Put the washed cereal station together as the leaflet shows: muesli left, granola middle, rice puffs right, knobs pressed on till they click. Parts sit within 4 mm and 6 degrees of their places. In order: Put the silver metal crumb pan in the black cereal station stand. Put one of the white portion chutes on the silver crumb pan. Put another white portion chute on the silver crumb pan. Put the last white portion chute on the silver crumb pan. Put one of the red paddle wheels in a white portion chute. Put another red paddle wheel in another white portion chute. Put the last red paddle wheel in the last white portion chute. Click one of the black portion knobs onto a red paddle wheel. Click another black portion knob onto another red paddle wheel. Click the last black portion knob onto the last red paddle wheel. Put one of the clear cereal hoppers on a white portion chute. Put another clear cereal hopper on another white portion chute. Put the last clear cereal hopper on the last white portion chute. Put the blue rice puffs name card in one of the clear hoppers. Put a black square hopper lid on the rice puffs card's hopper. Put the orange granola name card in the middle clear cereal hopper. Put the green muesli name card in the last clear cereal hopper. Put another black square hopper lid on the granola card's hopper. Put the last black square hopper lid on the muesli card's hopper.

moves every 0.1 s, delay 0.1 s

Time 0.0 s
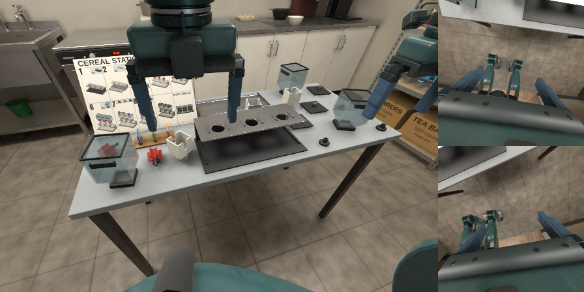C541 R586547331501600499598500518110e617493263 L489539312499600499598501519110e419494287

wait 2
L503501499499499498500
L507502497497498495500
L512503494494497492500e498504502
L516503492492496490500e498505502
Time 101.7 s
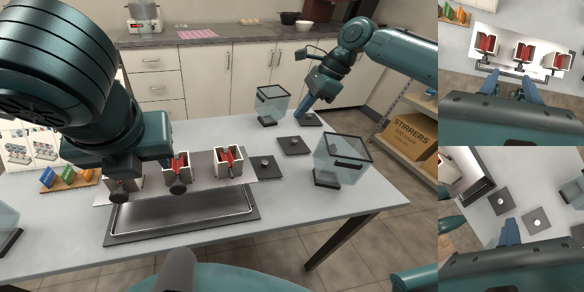C541 R558574368468595502514503599000e610532300 L466555306492591540598501519050e395512283

R558535519502507500532 L445481487491500499500
R557535519502507500500 L437492486491499499500
R556534518502507500500 L435499485491499499500
R551530516501506500500 L439501485491499499500
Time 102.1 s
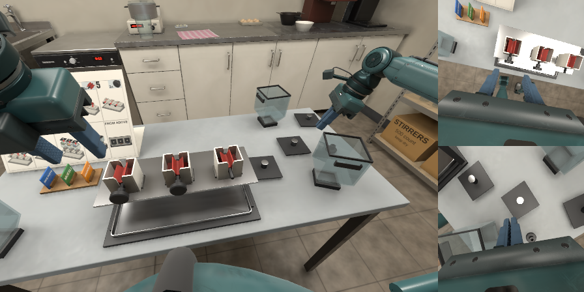C541 R583589376468594507524501597007e613537297 L444546300495596528598500519050e377514264

R543526514501505500500 L448501488492500500500
R531520511501504500500 L462501491494500500500
R519512507 L476502495
R509505504501501499500 L488501498
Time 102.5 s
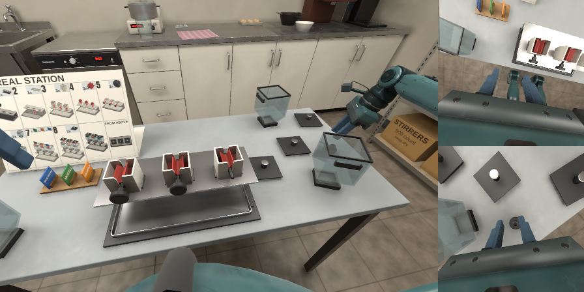C541 R602600381468594510531500595032e610542301 L423546295497598518598500519050e368523246

L496500499499499501500
hold
hold
hold
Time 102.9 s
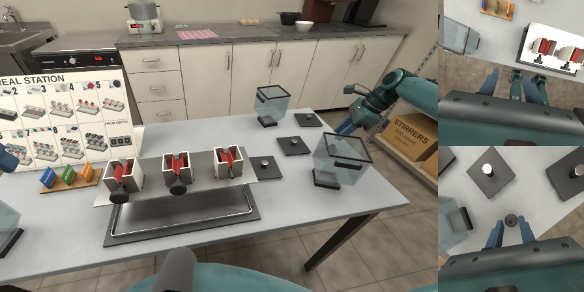C541 R604601382469594511532499595032e609542302 L419546294496599516598501520050e367524244

R500506499
R500513498
R500520497e500504502
R500523498499500500500
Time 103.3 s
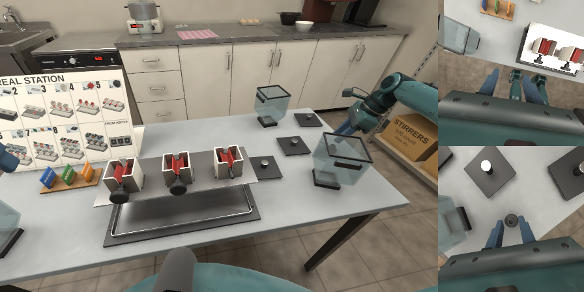C541 R604605381469594511532499595032e609543301 L419546294496599516598501520050e367524245

R500521499
R500518499
R500512500
R500508500 L500500500
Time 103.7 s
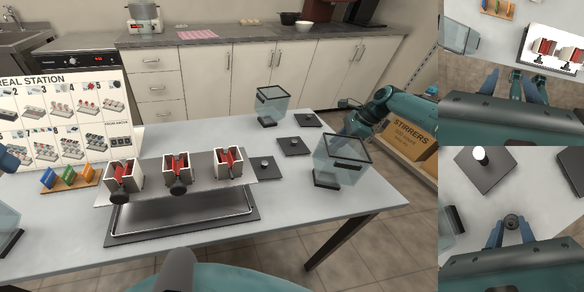C541 R604613381469594510532500595032e608546302 L420546294496599516598501520050e367524244

R500504500
hold
hold
R500501500500500499481
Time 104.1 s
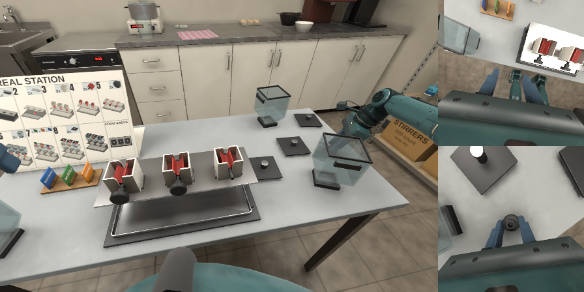C541 R604615381469594510531500595032e607548303 L420546294496599516598501520050e367524244

hold
hold
hold
hold
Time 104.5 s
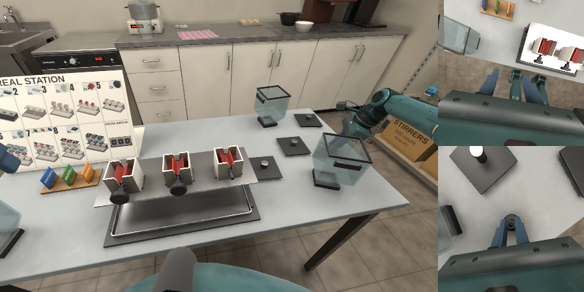C541 R604615381470595510532500595016e607547303 L420546294496599516598501520050e367524245

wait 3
R500497500 L507500505501504498512
R499491500500500501500 L516500510503508496500
R492483500499501502500 L529500517506514493500
R482477498497502504500 L541500523510519491500
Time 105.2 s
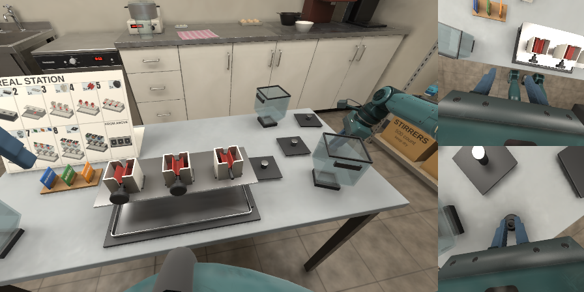C541 R604612381469594510532500595016e608547302 L424546297501598519599496512062e367524246

R468473497495504506500 L551499530514524490500e508500522
R456471496492505508500e501489501 L559499534517527489500e510501526
R444471495490507511500e497491504 L563500536520528489500
R438472494488508512500e493493508 L562501535522527490500
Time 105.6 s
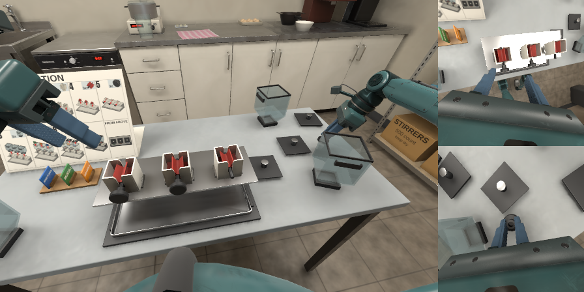C541 R589600379461592505537511592016e609542302 L446545310525591534595483475062e371523256

R434473493487508512500e491494509 L563503535524526491500
R434473493487507512500 L561505535525524492500
R434473492486507512500 L555505532525521493500
R436472491486508511500 L547504526523517495500
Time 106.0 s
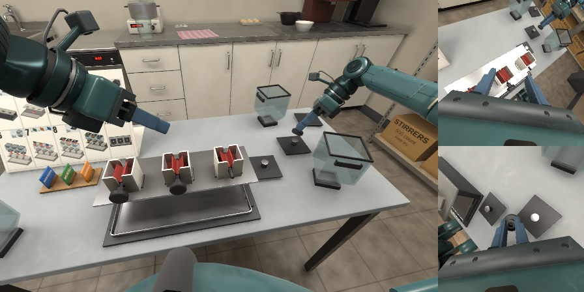C541 R561589376446584494544535583016e606540305 L472547324550572548577488437062e377529269

R439472485486507511500 L533503518517511497500
R441471478486507511500e496498504 L522502512511507498500
R445472471485507511500e501496500 L510501506506503499500
R447471465485506510500e504496497
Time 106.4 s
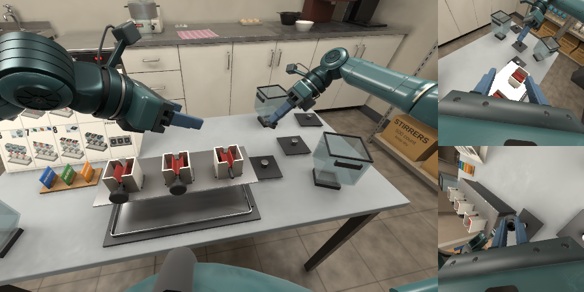C541 R535577369433573484546557569016e602540308 L485549331561559553566499425062e383535277

R448472461484506510500e504500497
R449471460484505510500e503499498
R450471460484505510500
R450471461484505509500
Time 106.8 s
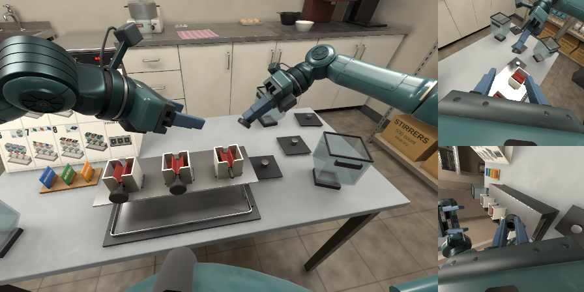C541 R513565353422558476541576550016e603538307 L485548331561558554566500425062e383535277

R455474465485504508500
R462479470487503507500
R473484479491502506500
R482489486494501504500e496499503
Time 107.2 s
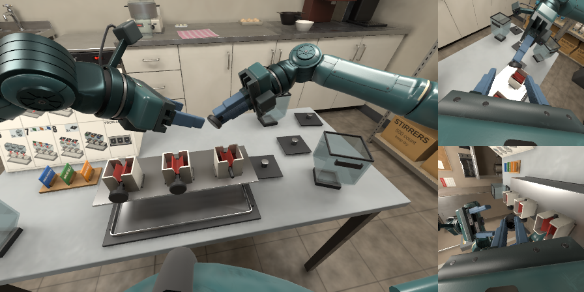C541 R495555338415544470535588531016e602538309 L485548331561558554566500425062e383535277

R492495494e499496501
Re500497500
hold
hold
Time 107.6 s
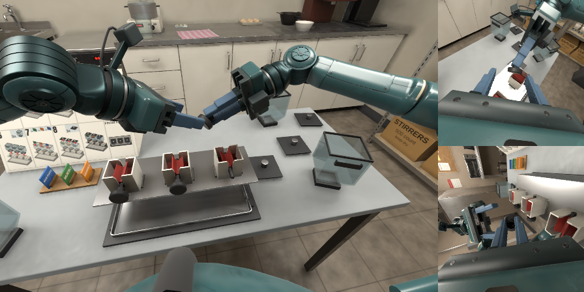C541 R492553336414541469533590528016e601538309 L485549331561558554566500425062e383535277

hold
L504503501
L508506502500500499500
L513510504
L515512506
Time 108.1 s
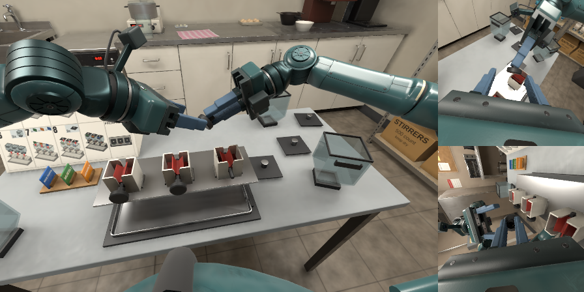C541 R492553336414541469533590528016e601538309 L487550332561558554566500425062e384536278

L515512507499500500500
L512511508
L509508507
L506505504
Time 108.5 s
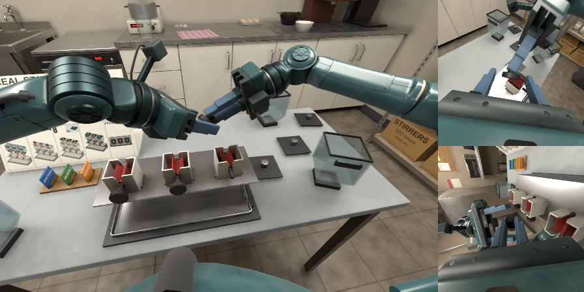C541 R492553336414541469533590528016e601538309 L493555335561558553566499425062e389539283

L503502502
L500501501
hold
L500500500500500500460
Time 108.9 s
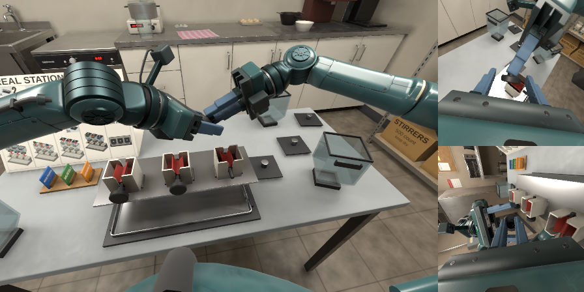C541 R492553336414541469533590528016e601538309 L494556336561558553566499425062e390540284

L500500500500500500460
L500500500500500500460
L500500500500500500460
L500500500500500500460
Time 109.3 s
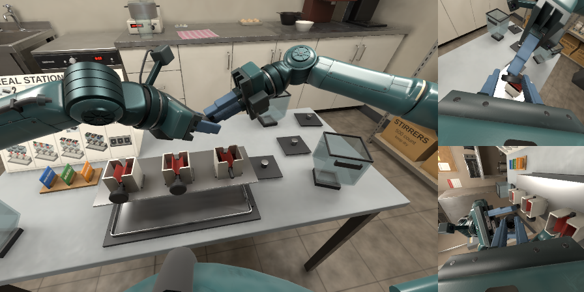C541 R492553336414541469533590528016e601538309 L494556336561558553566499425042e390540284

L500500500500500500490
L500500500500500500490
L500500500500500500490
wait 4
R500500500500500500514
R501500501
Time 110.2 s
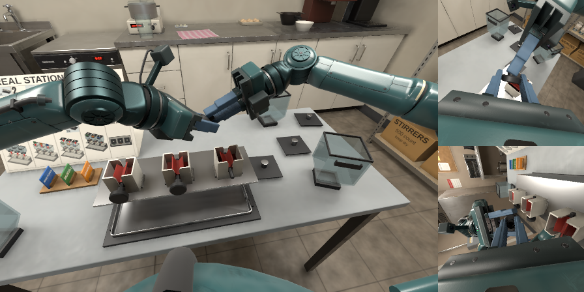C541 R492553336414541469533590528016e601538309 L494556336561558553566499425036e390540284

hold
R501499501
R502498502
R505497504
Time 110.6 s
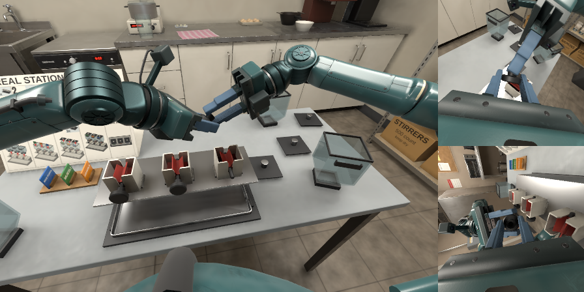C541 R493553336414541469533590528030e601538309 L494556336561558553566499425036e390540284

R512496510502499499500
R519496516506498498470 L501499499500499500500
R528501522513494496500 L503496495498497500500
R533509525519490494500 L508493490494493501500e511485510
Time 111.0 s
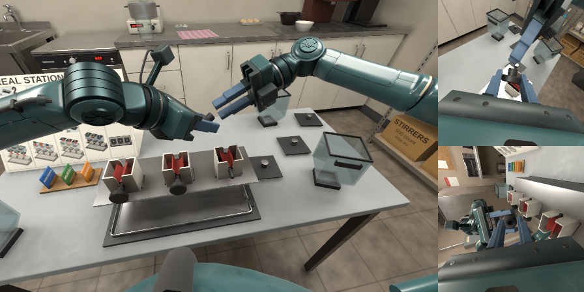C541 R499552342416545470534588534021e601537309 L494556335561558554567498426036e390540284

R533521525526485492500 L515491481488487503500
R529532523531481490500 L522494472484481505500
R520544518532477488500e489500509 L524506467482474506500
R508550513530475486500e486500510 L523521468482469507500
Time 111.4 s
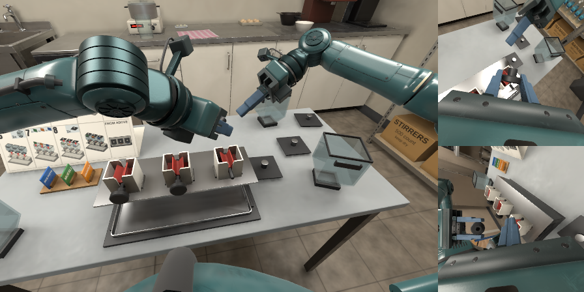C541 R512562352430566473530563572000e600537310 L501554326546571554582491443036e400532291

R494549504528473486500e482500513 L516539474484466507500
R482543496526471486500 L510552480487465508500
R475534489522471487500 L505555485491467507500e553511512
R474524487517475489500 L503550489495471506500e542515508
